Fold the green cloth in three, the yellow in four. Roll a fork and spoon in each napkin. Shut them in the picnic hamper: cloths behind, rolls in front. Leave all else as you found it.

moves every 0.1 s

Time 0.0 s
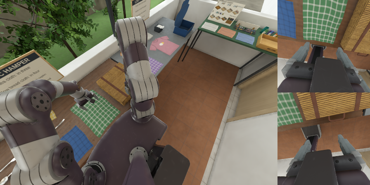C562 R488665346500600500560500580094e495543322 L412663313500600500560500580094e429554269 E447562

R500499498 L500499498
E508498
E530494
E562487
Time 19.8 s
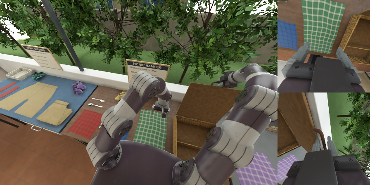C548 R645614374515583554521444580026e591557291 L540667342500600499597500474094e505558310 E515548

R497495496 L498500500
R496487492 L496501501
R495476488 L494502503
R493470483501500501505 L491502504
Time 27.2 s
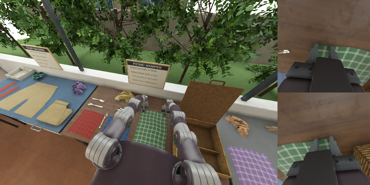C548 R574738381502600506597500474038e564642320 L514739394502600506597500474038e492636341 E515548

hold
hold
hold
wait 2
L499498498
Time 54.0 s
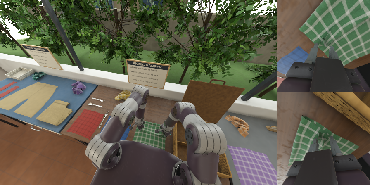C548 R559728323501600500541499409041e557603310 L500729337500600500541500409040e502601339 E515548

R501500487500519500500 L494500489500519501500
R501501487500519500500 L494501489500518500500
R501502487500518500495 L494502489500518500496
R500503488501518500500 L493503489500518500500
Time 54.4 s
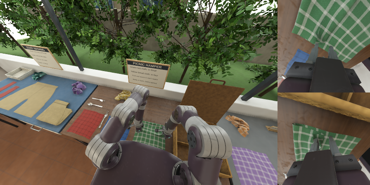C548 R559728318501600500514499401036e558603305 L498730333499600500514501401036e503602339 E515548

R500503488501518500500 L493504489500518500500
R500504487500518500500 L494505489500518500500
R500504488500517500500 L494505489500517500500
R500504490500514500500 L495504490500514500500
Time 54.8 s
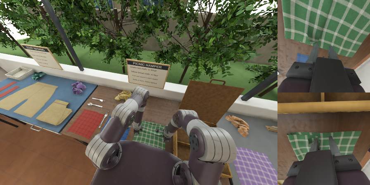C548 R560730313501600500488500401036e558605300 L495732328499600500488500401036e503605339 E515548

R499503491500511500497 L496503492500511500496
R499502493500508500500 L497502495500509500500
R500501496500506500500 L498501496500506500500
R500501498 L499501497
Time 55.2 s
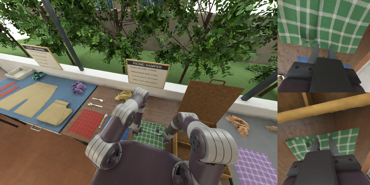C548 R560732310501600500475500403033e558606298 L494733326499600500475500403032e503607339 E515548

Le477495460
Re499500501 Le449496415
Le452493421
Le462496437
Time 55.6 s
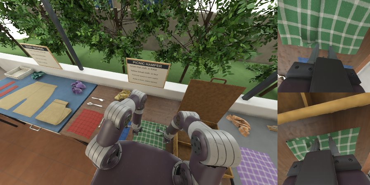C548 R559729310501600500474500403033e558604298 L495731326500600501474501403032e497603329 E515548

Le470502451
Le473502456
Le473502455
L499499499e473502455
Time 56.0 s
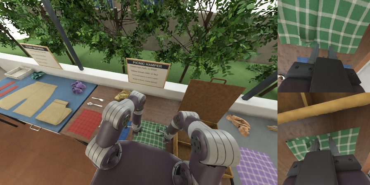C548 R559729310501600500474500403033e558604298 L494731326499600500474500403032e497603329 E515548

Le473502455
Le473502455
Le473502455
Le473502455
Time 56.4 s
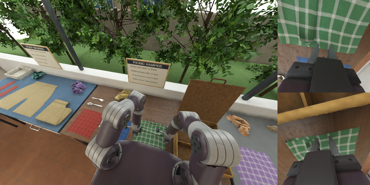C548 R560729310501600500474500403033e558604298 L494731326499600500474500403032e497603329 E515548

Le473502455
Le473502455
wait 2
R500506498 L500506501
R500512498 L500512502
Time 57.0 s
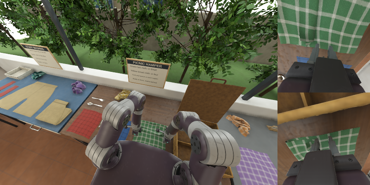C548 R560730310501600500474500403033e558605298 L494732326499600500474500403032e497604329 E515548

R500512499 L500511503
R501507501 L501507503
R502503504e501504506 L501503503
R502500508 L501501504
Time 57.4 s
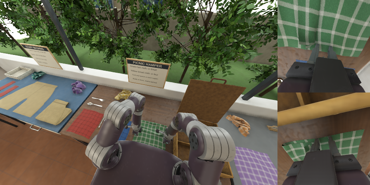C548 R560734311501600500475500403033e558609299 L495735327499600500474500403032e497608330 E515548

R502500507
R501501506 L500501502
R501502503 L500502501
R500503501 L500503500
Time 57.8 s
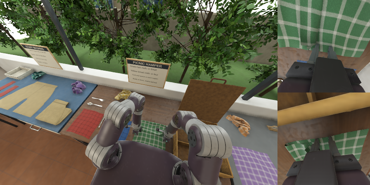C548 R561735314501600499474500403033e559609302 L495736329499600500474500403032e497608330 E515548

hold
R500503499 L500503500
hold
hold
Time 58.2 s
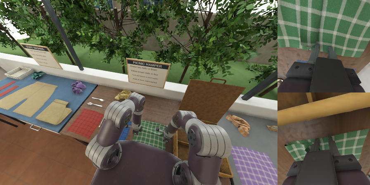C548 R561735314501600500474500403033e559609303 L495736329499600500474500403032e497608331 E515548

R500503500500500500493 L500504500501501500494
hold
hold
hold
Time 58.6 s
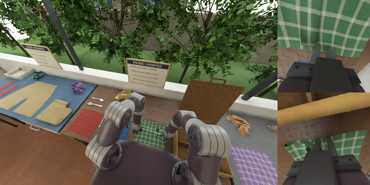C548 R561735314501600500474500403026e559609303 L495736330499600501474500404026e497608331 E515548

hold
R500502500500500500496 L500503500500500500495
hold
hold
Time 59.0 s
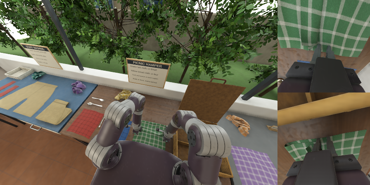C548 R561735314501600500475500403022e559609303 L495736329499600500474500403021e497608331 E515548

hold
hold
hold
hold
hold
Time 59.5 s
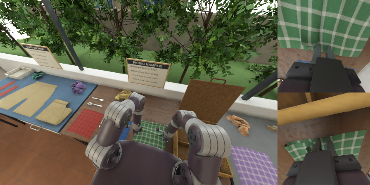C548 R561735314501600500475500403022e559609303 L495736329499600500474500403022e497608331 E515548

R500500500500500500495 L500500500500500500495
hold
R500500500 L500500500
hold
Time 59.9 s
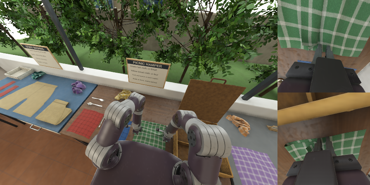C548 R561735314501600499475500403017e559609303 L495736329499600500474500403017e497608330 E515548

hold
R500496500 L500496500
R500491501 L501491500
R500484502 L501485501
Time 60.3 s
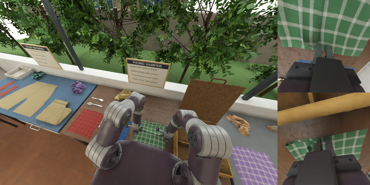C548 R561733314501600499474500403017e559607302 L495734329499600500474500403017e497606330 E515548

R499479502 L501480501
R499472504 L502473502
R499467504 L503468504500500499500
R499464505 L503465505
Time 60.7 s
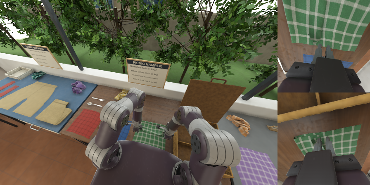C548 R560722315501600500475500403017e558597302 L496723331500600500474500403017e496596329 E515548

R500463506500501501500 L502463505
R501462506 L502462506
R501462506 L502462507
R501462508 L502462508
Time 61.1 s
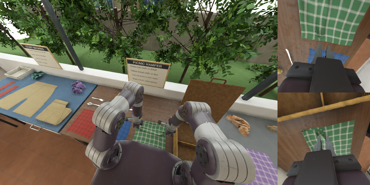C548 R561707318500600500474500404017e558583298 L497708333500600500474500403017e493581325 E515548

R502462509 L502462510
R502462509 L502463510
R502462508 L502463510
R501461507500499500500 L502462509
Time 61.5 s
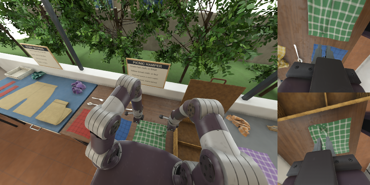C548 R562691322500600500474500404017e558571292 L498692338500600500474500403017e489567320 E515548

R501461506 L502461507
R500461503 L501461504
R500461501 L500462501
R500461500 L500462500
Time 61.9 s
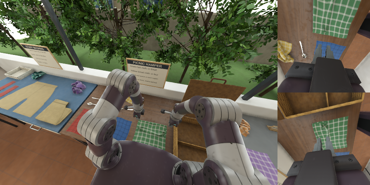C548 R562675324500600501474501403017e557561284 L499676340500600500474500403017e484556312 E515548

R500461500 L500462500
R499462500 L499462499
R499464499 L499464499
R499469499e499492490 L499469499e492483486
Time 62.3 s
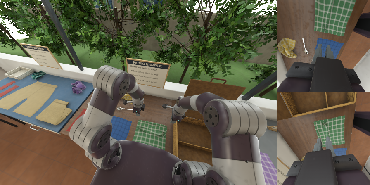C548 R562659324501600501474501403017e557553276 L499661340500600500474501404017e479547303 E515548

R500475499 L499475499
R500482499 L500482500
R500488499 L500488500
hold
